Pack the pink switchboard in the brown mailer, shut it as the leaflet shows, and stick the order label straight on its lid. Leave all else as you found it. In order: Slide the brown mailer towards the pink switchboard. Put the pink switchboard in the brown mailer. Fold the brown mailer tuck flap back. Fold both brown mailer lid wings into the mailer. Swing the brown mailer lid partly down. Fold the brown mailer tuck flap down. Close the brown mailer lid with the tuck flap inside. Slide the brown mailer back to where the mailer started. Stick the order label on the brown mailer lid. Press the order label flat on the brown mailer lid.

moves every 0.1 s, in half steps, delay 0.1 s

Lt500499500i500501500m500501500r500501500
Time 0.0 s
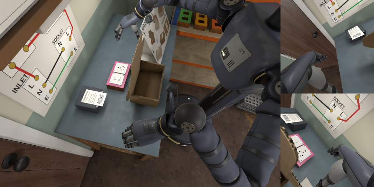C562 R494635407500600500401500489096t515488623i521606624m504606625r487607622l472604602e562613473 L512627276500600500599500511096t515512623i521394624m504394625r487393622l472396602e589621235

R490496494496500500500 L502504508500510500500t500491501i500509501m500509500r500509500l500507504
R472490486488502500500 L508512522498524502500t500488501i500513501m500512500r500512500l500509505
R466484482480504500500 L510518530498532504500t500485501i500513501m500512500r500512500l501509504
R474478482472506500500 L510520532498536504500t500487500i500512500m500512500r500512500l501510504
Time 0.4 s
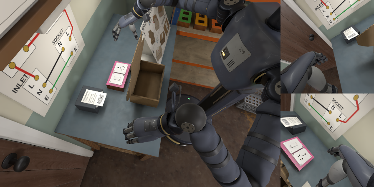C562 R491633405500600494401500490096t515488623i521606624m504606625r487607622l472604602e560614472 L513629280499600499600501499081t515502624i521406625m504404625r488404622l472403606e590622235

R486474486468506500500 L512516532498536502500t500489500i500510500m500512500r500512500l500508502
R496474488468506500500 L514516532498536502500i500502500m500502500r500507500l500506501
R498476490468508500500 L514516532498536504500t501481498i500508499m500505499r500504500l500504500
R498476488468508500500 L512516530498536504500t500496500i500502500m500502500l500502500
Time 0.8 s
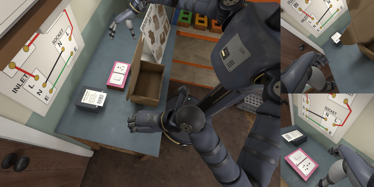C562 R488628401500596471400498495096t515488623i521606624m504606625r487607622l472604602e561615472 L515633286496600498596503472058t515488624i521416626m504414625r488416622l473413609e592624234

R496476486466506500500 L512516528498534502500t500487498i500509499m500507499
R498478486466506498500 L512518528498534502500t499509500i500498500m500501500
R498478488468506498500 L512516530498536502500
R498476488468506500500 L512514530498536504500t500510501m500498501
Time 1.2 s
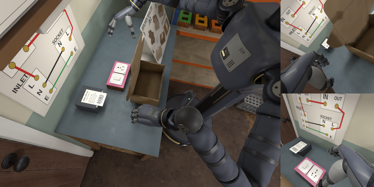C562 R487623397499586448400499500096t515488623i521606624m504606625r487607622l472604602e564617474 L518636293494600497585504448047t515482624i521421625m504419625r488417622l473415609e594626234

R498478488468506500500 L512516528498536504500
R498478486468506500500 L512518528498536502500
R498478486468508500500 L510516530498534502500
R498478486468508500500 L510516530498534502500
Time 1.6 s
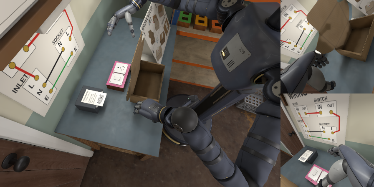C562 R487617393496571429400500505096t515488623i521606624m504606625r487607622l472604602e566620475 L520640299490600497568505427056t515489624i521418625m504417625r488417622l473415609e594628235

R498478486468506500500 L508516530498536502500
R498478486466506500500 L506516532498536502500
R498480486466506498500 L506516532498534504500
R498480484468506498500 L504518534498534504500
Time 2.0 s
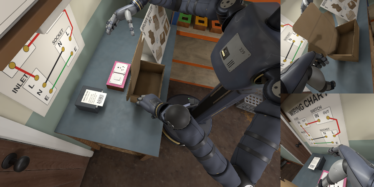C562 R486611390493551414401502510096t515488623i521606624m504606625r487607622l472604602e569623475 L521643306488599499546504411056t515489624i521418625m504417626r488417622l473415609e591630238

R498478484468506500500 L502520534498536502500
R498480484468506500500 L498520536498536502500
R498480484468506500500 L496520538498536502500
R498480484468506500500 L492520540498536504500
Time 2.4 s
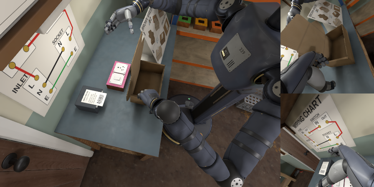C562 R485606386489529405401506513096t515488623i521606624m504606625r487607622l472604602e570628474 L521648314486599500520503402056t515489624i521418625m504417626r488417622l473415609e586632243

R498478484466506500500e504538478 L490522540498534504500
R498480482466508498500e502542472 L488522542496534502500
R498480482468508498500e502542470 L486522544496536502500
R498480482468506500500 L484524546498536504500
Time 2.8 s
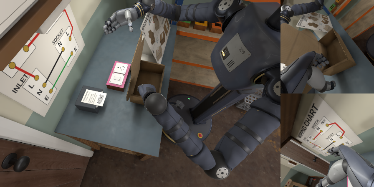C562 R485600382484505401402511517096t515488623i521606624m504606625r487607622l472604602e571636469 L519653323484599502493501400056t515489624i521418625m504417626r488417622l473415609e578634250

R498486486476504500500 L488518534500526504500
R500494494 L494508516
L500500502500502500500
hold
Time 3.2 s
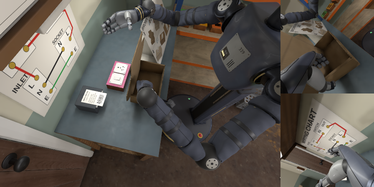C562 R484598380482492402402514517096t515488623i521606624m504606625r487607622l472604602e571642464 L516656329483598504478500402056t515489624i521418625m504417626r488417622l473415609e573635257

R500500500
hold
hold
L500500500
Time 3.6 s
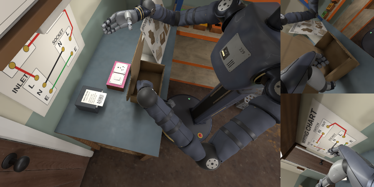C562 R484598380482492402402514517096t515488623i521606624m504606625r487607622l472604602e571642464 L516656329483598504478500402056t515489624i521418625m504417626r488417622l473415609e572635257

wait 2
L500502500t500498500i500501500m500501500r500501500l500501500
L502516500t500490500i500509500m500509500r500509500l500510500
L502530500500498500500t500487500i500512500m500512500r500512500l500512500
L502538500t500489500i500512500m500512500r500512500l500512500
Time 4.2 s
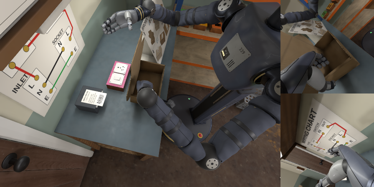C562 R484598380482492402402514517096t515488623i521606624m504606625r487607622l472604602e571642464 L517657329483598504478500402050t515486624i521421625m504420626r488420622l472418609e573635257

L500538500t500490500i500512500m500513500r500512500l500512500
L500530500t500490500i500512500m500513500r500512500l500512500
L500520502t500490500i500510500m500508500r500508500l500508500
L500510500t500496500i500505500m500506500r500506500l500505500
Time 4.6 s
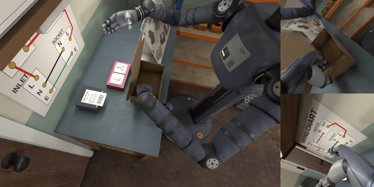C562 R484598380482492402402514517096t515488623i521606624m504606625r487607622l472604602e571642464 L517665329483598504479500402019t515471625i521437625m504437626r488436622l472435609e575638257

R500500500 L500506498t500496500i500503500l500503500
L500502496t500498499i500502499m500501499r500507500l500506500
L500500494t501492497i500505498m500502498
L498500492t501490496i500505498r500502499
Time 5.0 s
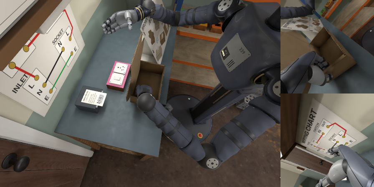C562 R484598380482492402402514517096t515488623i521606624m504606625r487607622l472604602e571642464 L517666329483598504479500402008t515466625i521443625m504442626r487443622l472442609e576639258

L498500490t501487496i500506498m500503499r500504498
L498500486t501482494i499509497m500504499
L496498482t501481493i499510496m500504498
L494498478i499511496m500505498l500502500
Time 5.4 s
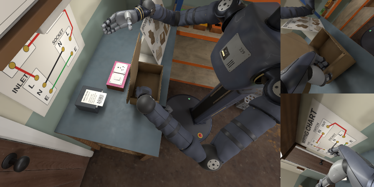C562 R484598380482492402402514517096t515488623i521606624m504606625r487607622l472604602e571642464 L516666327483598504479500402005t516464624i521444625m504444625r487445622l472445609e576639256

L494500474t501484494i499510496
L494500470t501486495i499509497r501503499
L494500472t500487496m501503499
L496498482t500488496i500508498
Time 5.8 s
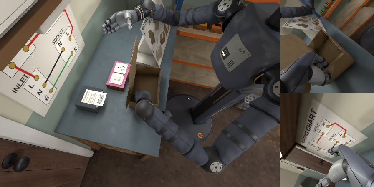C562 R484598380482492402402514517096t515488623i521606624m504606625r487607622l472604602e571642464 L515666321483598504479500402004t516464624i520444625m504444625r487446622l472447609e578638254

Lt500490497i500506498
Lt500491497m500502499r500502499
Lt499493498i500505498
L500500496t499494498i500504498r500501500
L500500478500498500500m500501499
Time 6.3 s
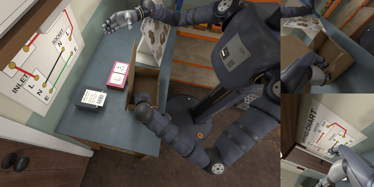C562 R484598380482492402402514517096t515488623i521606624m504606625r487607622l472604602e571642464 L514666319483598504479500402005t516464624i521443625m504444625r487446622l472447609e578637253

L500500458500494500500t499494498i500504499
L500500442500492500500t499492497i500506498m500502499r501502499
L500500432500492500500t500490497i500507498m500503499r501503499
L500500430500490500500t500489497
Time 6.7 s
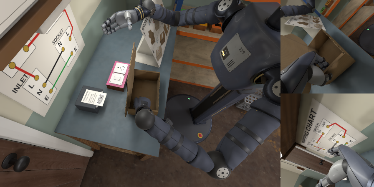C562 R484598380482492402402514517096t515488623i521606624m504606625r487607622l472604602e571642464 L514666311483598503482500402006t515464624i521443625m504444625r487446622l472447609e581636249

L503500430500488500500
L503500430500486500500
L502500432498486500500t499491497i499506498
L504500432498484500500t499492497i499505498m500502499
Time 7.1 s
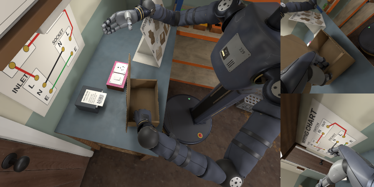C562 R484598380482492402402514517096t515488623i521606624m504606625r487607622l472604602e571642464 L515666295482598502491500400005t516464624i521444625m504444625r488446622l472447609e589634242

L506500432500484500500t499494498i500504499r500502499
L508500438500484500500
L506500450500486500500t499493498
L504500472500492500500
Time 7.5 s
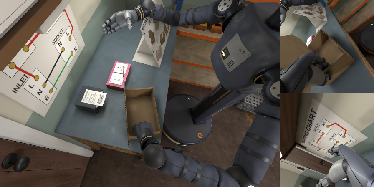C562 R484598380482492402402514517096t515488623i521606624m504606625r487607622l472604602e571642464 L516666281482598500503500400006t515465624i521443625m504444625r487446622l472447609e596632237

L500500490t499494498
hold
hold
L500498500t499495499i500503499m500501500r500501499
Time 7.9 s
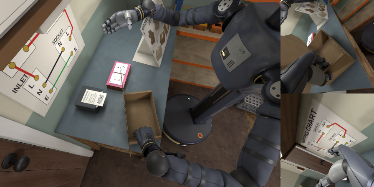C562 R484598380482492402402514517096t515488623i521606624m504606625r487607622l472604602e571642464 L516666277482598499506500400006t515465624i521444625m504444625r487446622l472447609e598631235

Lt500498500i500501500m500501500r500501500
L500494500t500501500i500499500m500499500r500499500l500499500
L500488502t500502500i500498500m500498500r500498500l500497500
L500470502t500503500i500496500m500496500r500496500l500496500e496482492
L502450500500498500500t500504500i500495500m500495500r500495500l500495500e494476490
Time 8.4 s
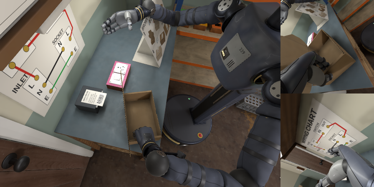C562 R484598380482492402402514517096t515488623i521606624m504606625r487607622l472604602e571642464 L516665277482598499506500400009t515467624i521442626m504443625r487445622l472446609e598631235

L500440496504492502500t500511500i500487500m500487500r500486500l500487500
L500436494508484504500t500516500i500482500m500486500r500482500l499481501
L500436492510476508500m500485501
L500442492510476508500r500490500l501488499
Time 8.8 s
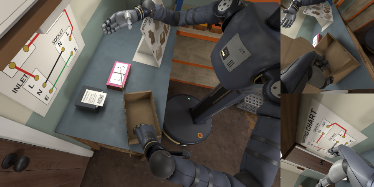C562 R484598380482492402402514517096t515488623i521606624m504606625r487607622l472604602e571642464 L516653277481598500513503401033t515478625i521429626m504431625r487431622l472431610e598626233

L500466494506484504500m500495500
hold
hold
hold
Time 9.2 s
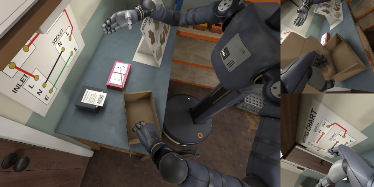C562 R484597380482492402402513517096t515488623i521606624m504606625r487607622l472604602e571642464 L516645275477597502524508403048t515485624i521422626m504422625r487421622l473420609e601624230

B499500501
B493500511
B482500527
R506496496 L506496498 B475499539
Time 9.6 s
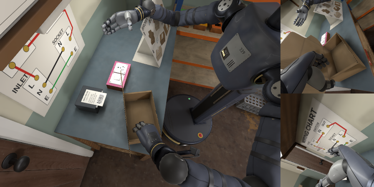C562 R485598379483492402402514516096t515488623i521606624m504606625r487607622l472604602e571642463 L517645274477597502525508404048t515485624i521421626m504421625r487421622l473419609e604624230

L512494497 B476499538
B485500523
R492504503
R483510508 L485506506
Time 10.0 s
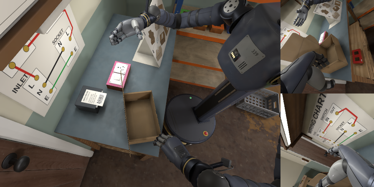C562 R495596363493492401401513506096t515488623i521606624m504606625r487607622l472604602e570642457 L538644263476597500535508407048t515485624i521421626m504421625r487421622l473419609e627624228

L487504505
hold
L508496497
hold
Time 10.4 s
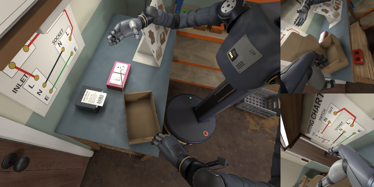C562 R492598365492492401401514507096t515488623i521606624m504606625r487607622l472604602e570642458 L535645265477597500535508406048t515485624i521421626m504421625r487421622l473419609e625624229

hold
hold
R500498500
R507492495494498497500
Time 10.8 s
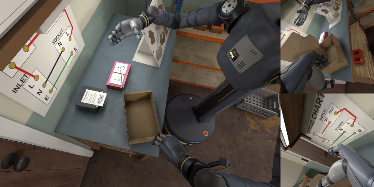C562 R493598365492492401401514507096t515488623i521606624m504606625r487607622l472604602e570642458 L536645264477597500535508407048t515485624i521421626m504421625r487421622l473419609e626624229

R509486491487494494500
R512482487477490489500e499502494
R514474483468488484500e497502494
R518464482458484479500e495506487
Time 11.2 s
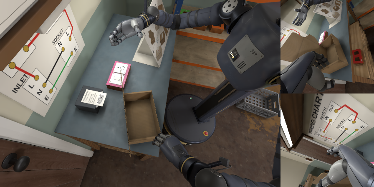C562 R495595363496483402402518501096t515488623i521606624m504606625r487607622l472604602e570643456 L536645264477597500535508407048t515485624i521421626m504421625r487421622l473419609e626624229

R520454482451480474500e494508483
R518448484443476467500e492508481
R515444490434472462500e493510477
R510444499429470456500e493512475
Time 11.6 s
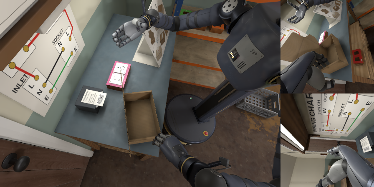C562 R499584360502449414409534477096t515488623i521606624m504606625r487607622l472604602e569644453 L536645264477597500535508407048t515485624i521421626m504421625r487421622l473419609e626624229

R503446508425468451500e493512473
R494452513420466444500e491512471
R482462520417462438500e492512467
R469476523413460434500e492514465
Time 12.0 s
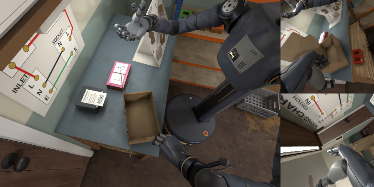C562 R499571363491411455434539436096t515488623i521606624m504606625r487607622l472604602e567647447 L536645264477597500535508407048t515485624i521421626m504421625r487421622l473419609e626624229

R457494521412460429500e492514461
R452516515412458425500e492512461
R447536506410458421500e492512461
R444558498411460415500
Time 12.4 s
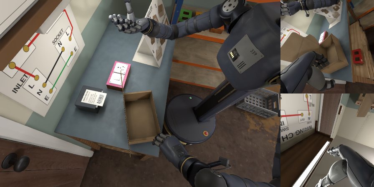C562 R489569369447415507474508404096t515488623i521606624m504606625r487607622l472604602e565649439 L536645264477597500535508407048t515485624i521421626m504421625r487421622l473419609e626624229

R445580486412464411500e494510461
R453604474412468405500e496508461
R461622471413476403500e496508461
R475632475416488404500e498508466
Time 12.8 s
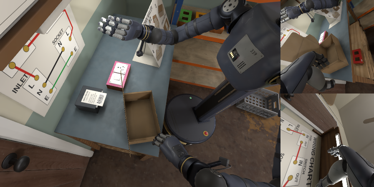C562 R475589367405481524487454412096t515488623i521606624m504606625r487607622l472604602e564651431 L536645264477597500535508407048t515485624i521421626m504421625r487421622l473419609e626624229

R488630482426502409500e499506470
R499622494437512418500e501506476
R507614505448520426500e500506480
R517602512455526432500e502506482
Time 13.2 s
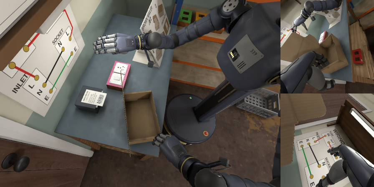C562 R472620363417555512448433447096t515488623i521606624m504606625r487607622l472604602e564653424 L536645264477597500535508407048t515485624i521421626m504421625r487421622l473419609e626624229

R520590516462530441500e502504484
R524580517468530448500e501504488
R526568517475530455500e501502490
R526556517480528461500e501502490
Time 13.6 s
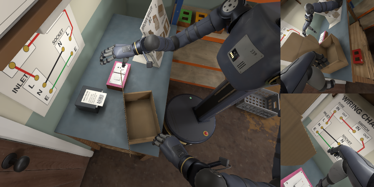C562 R478642365453588503414454479096t515488623i521606624m504606625r487607622l472604602e565655421 L536645264477597500535508407048t515485624i521421626m504421625r487421622l473419609e626624229

R525544513484524468500e501502492
R521534510489520475500e501500492
R515524508492516481500e501500494
R511516505495510487500e498500496
